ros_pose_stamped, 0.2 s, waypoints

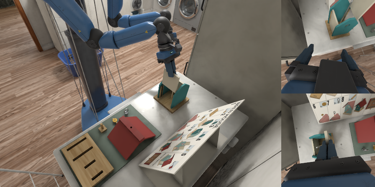R 582 86 1078, 46 -3 -89, -8 -100 0, 8. L 432 281 1021, 57 -30 -76, -47 -88 0, 94. Base. Camera 903 -462 1605, -47 49 -74, 71 71 2
right_pose: {position: {x: 0.5824, y: 0.0859, z: 1.0783}, orientation: {x: 0.971, y: -0.037, z: 0.235, w: 0.009}}
right_gripper: {position: 0.0082}
left_pose: {position: {x: 0.4316, y: 0.2807, z: 1.0206}, orientation: {x: 0.911, y: -0.226, z: 0.334, w: 0.083}}
left_gripper: {position: 0.0940}
base: {forward: 0.0000, left: 0.0000, turn_left: 0.000}

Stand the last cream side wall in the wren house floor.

right_pose: {position: {x: 0.5826, y: 0.0860, z: 1.0730}, orientation: {x: 0.971, y: -0.037, z: 0.235, w: 0.009}}
right_gripper: {position: 0.0002}
left_pose: {position: {x: 0.4316, y: 0.2808, z: 1.0205}, orientation: {x: 0.911, y: -0.226, z: 0.334, w: 0.083}}
base: {forward: 0.0001, left: 0.0001, turn_left: 0.000}
